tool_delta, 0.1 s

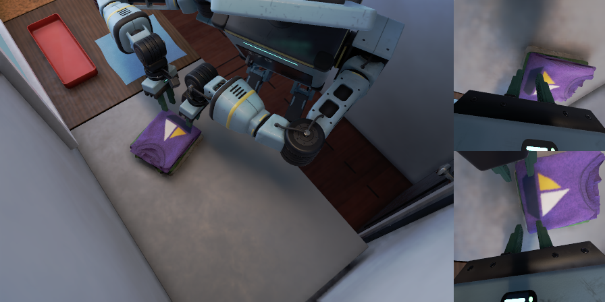R -167 948 615, 13 96 -23, -54 -13 -83, 28. L -85 949 557, -18 98 -1, -55 -11 -83, 28. Base. Camera 1827, 2 90 43, 100 -2 0

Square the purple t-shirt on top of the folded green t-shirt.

R500500500500500500500 L500501500 B500500500
